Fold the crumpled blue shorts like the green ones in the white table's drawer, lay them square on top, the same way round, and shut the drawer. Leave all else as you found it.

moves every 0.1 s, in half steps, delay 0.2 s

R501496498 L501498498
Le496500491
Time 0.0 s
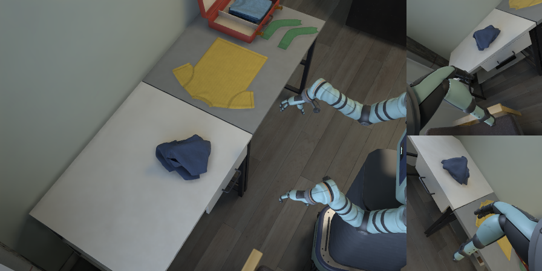C559 R582906525500600500403500524081t513490603i518589604m503590605e663905516 L571899412500600500597500476081t513510603i518411604m503410605e640909392

Le492502480
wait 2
L503496499
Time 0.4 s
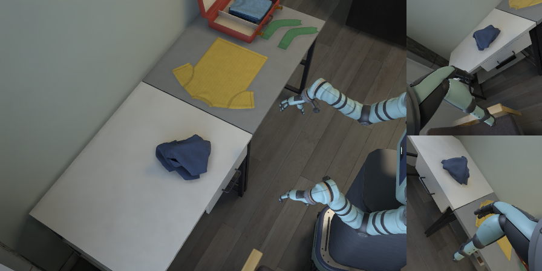C559 R582906525500600500403500524081t513490603i518589604m503590605e663904516 L571900412500600500597500476081t513510603i518411604m503410605e639910390

L503496499
hold
hold
B500500498
B503500488
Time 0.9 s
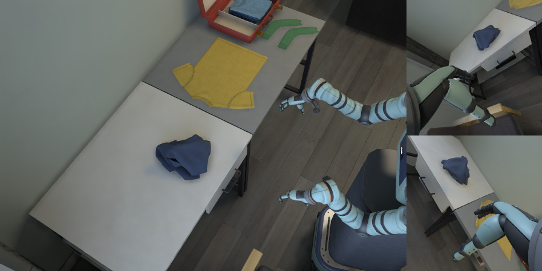C559 R582906525500600500403500524081t513490603i518589604m503590605e663904516 L571899412500600500597500476081t513510603i518411604m503410605e639910390

B507500471
B510500454
R499500502 B512499443
B514499438
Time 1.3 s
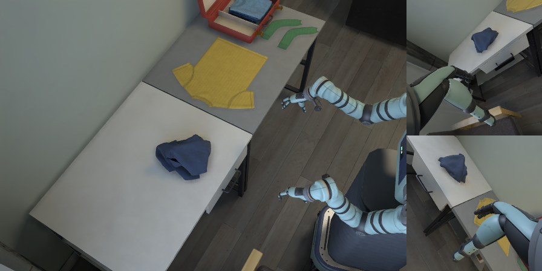C559 R586906531500600500405500530081t513490603i518589604m503590605e668904518 L569899419500600500595500470081t513510603i518411604m503410605e634909395

B514499440
B512499447
B509500459
B505500475
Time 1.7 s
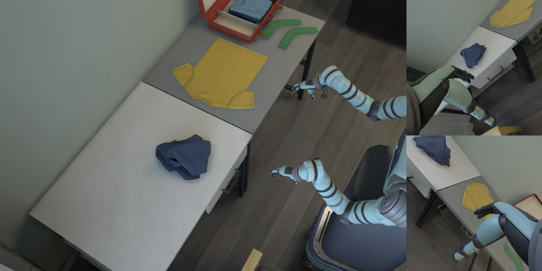C559 R600906551500600500412500547081t513490603i518589604m503590605e679904522 L563900443500600500588500453081t513510603i518411604m503410605e623909407

hold
hold
hold
hold
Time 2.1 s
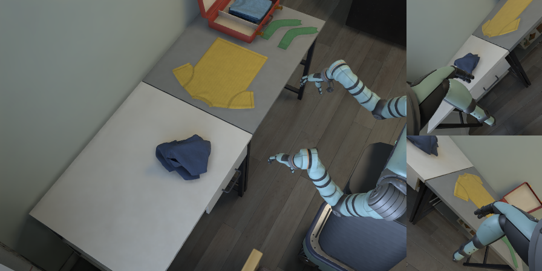C559 R607906556500600500415500553081t513490603i518589604m503590605e682905522 L562899451500600500585500447081t513510603i518411604m503410605e621910410

hold
hold
hold
hold
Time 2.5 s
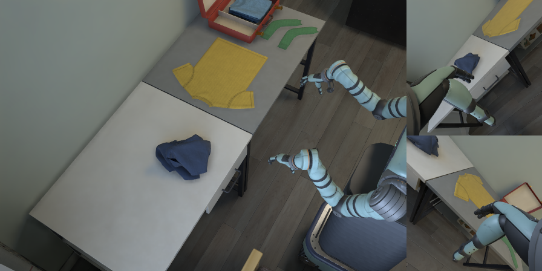C559 R607906556500600500415500552081t513490603i518589604m503590605e682904522 L562899451500600500585500448081t513510603i518411604m503410605e621909410

hold
R501494498 L501500498
Re492506502 L501508498e497510501
Re486516504 L501516498e498520504
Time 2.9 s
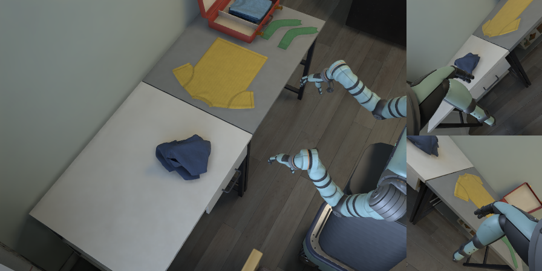C559 R607906556500600500415500552081t513490603i518589604m503590605e682904522 L562899451500600500585500448081t513510603i518411604m503410605e621910410

Re481522506 L501522498e499528506
R501494498e477524506 L501526498e498530508
Re474528506 L501530498e498536508
Re468530508 L501534498500500500500e497540510
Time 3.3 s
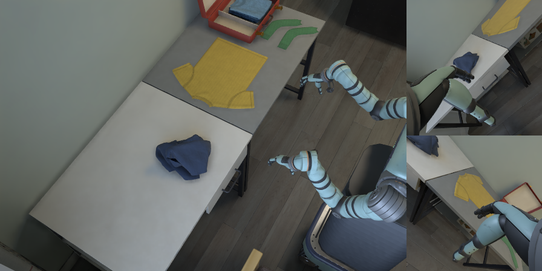C559 R607906556500600500415500552081t513490603i518589604m503590605e678909523 L562904451500600500585500448081t513510603i518411604m503410605e621915410

Re465530506 L501536498e497542510
Re462530507 L501536498e497542510
Re461528504 L501534498e497540510
Re462526503 L501530498e497538510
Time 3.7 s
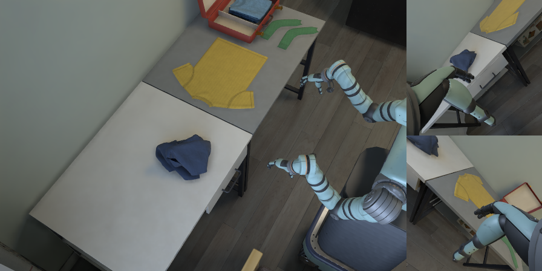C559 R607906556500600500415500553081t513490603i518589604m503590605e671916525 L562913451500600500585499448081t513510603i518411604m503410605e621925412

R502496496e465522502 L502526496e497532510
Re470518500 L502520496e498526508
R501498498e478512499 L503512499e497520505
Re487508500 L503506499e496512503
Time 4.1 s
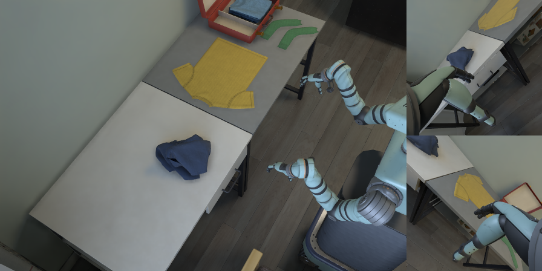C559 R607906556500600500415500553081t513490603i518589604m503590605e664921525 L562920451500600500585499448081t513510603i518411604m503410605e621932414

Le498504499
hold
hold
hold
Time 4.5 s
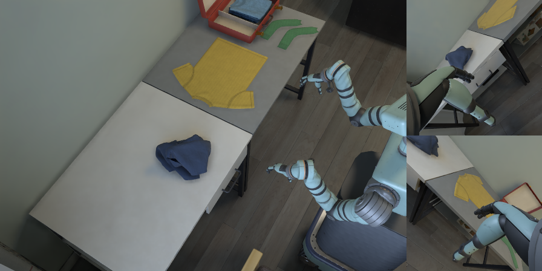C559 R606906556500600500415500553081t513490603i518589604m503590605e662922525 L562921451500600500585500448081t513510603i518411604m503410605e621933415

hold
L501500498
R501508498e502510505 L501508498e485514485
R501522498e502526513 L501522498e475530475
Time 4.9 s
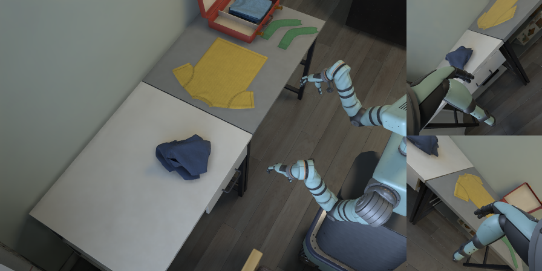C559 R607906556500600500415500553081t513490603i518589604m503590605e662922525 L562922451500600500585500448081t513510603i518411604m503410605e621934414

R501536498e505540521 L499538497e470546475
R498548499498500499500e514546533 L498548499e468552471
R500552500e527546544 L500552500501500498500e470554468
R502546501500500500500e534538555 L503548499e472550476
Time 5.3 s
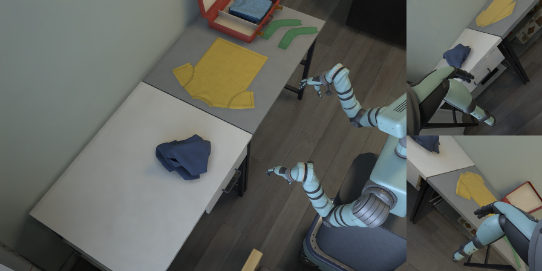C559 R606915556501600500415501553081t513490603i518589604m503590605e664930529 L562930451500600499585499448081t513510603i518411604m503410605e615943408

R501538498e538528565 L504540497500500500500e478548490
R502536496e539518571 L501538498e479548500
R503538499e544510575 L501540498e480548499
R503536499e542500574 L501538498e483548507
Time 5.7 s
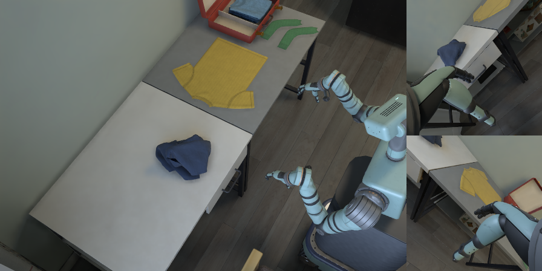C559 R606924556501600500415501553081t513490603i518589604m503590605e670936539 L562940451501600499585499448081t513510603i518411604m503410605e611951404

R501534498e539492571 L501536498e491550520
R501534498e538484570 L501536498e516550547
R502534496e540470569 L501542498e531550557
R504526497e537454567 L500548500497500496500e525548552
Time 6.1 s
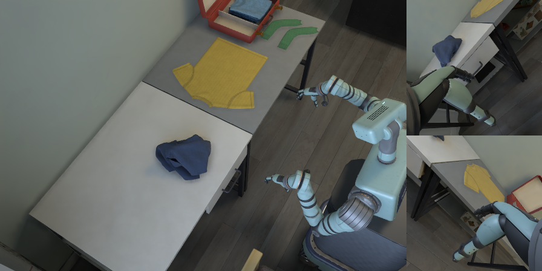C559 R606935556502600500415501553081t513490603i518589604m503590605e682935559 L562950451501600499585499448081t513510603i518411604m503410605e610965409

R504512497501500503500e531442557 L500538500e515540553
R501498498e525436538 L499516497e505520532
R501490498e515458515 Le497504505
Re504488500 L502496496
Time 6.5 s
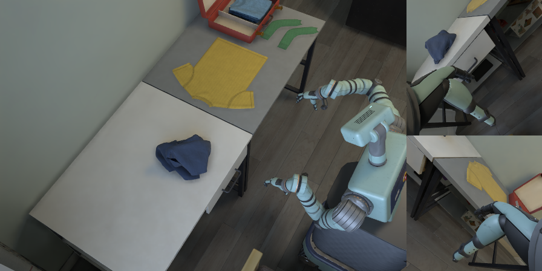C559 R607940556501600500415501553081t513490603i518589604m503590605e690923571 L562958451503600498585497448081t513510603i518411604m503410605e615974421

L502500496498500499500
hold
L498500499500500500500t500498501i500502501m500502500
L490502502503500506500t500493501i500507501m500508500
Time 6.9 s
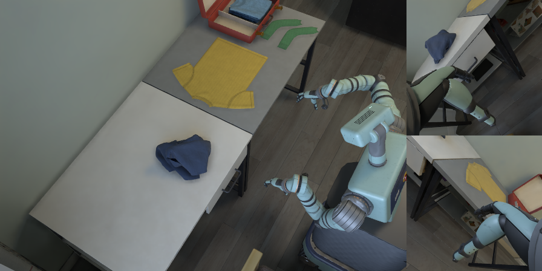C559 R607938556500600500415500553081t513490603i518589604m503590605e691921572 L562958451503600498585496448081t513510603i518411604m503410605e615973419

L482506504510500512500t500489501i500511501m500512500
L471512507513500518500t500487500i500512500m500512500e417504363
L462516512516500525500t500488500i500511500m500512500e419488355
L456518515520500526500i500505500m500507500e443478372
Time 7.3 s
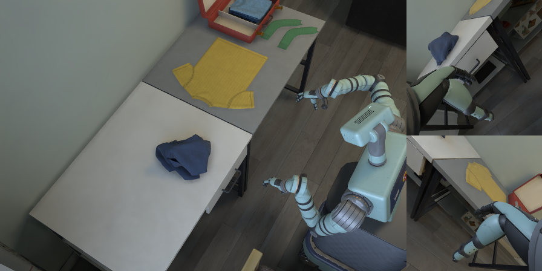C559 R607939556500600500415500553081t513490603i518589604m503590605e690921572 L558959453494600503585507448064t513499605i518423606m503422605e604975402

L455516517521502529500t500491500i500506500m500504500
L456516515520502531500t500498500i500501500
L456518515521500529500t500498500i500501500m500501500
L454518514521500529500t501486498i500508499m500506499
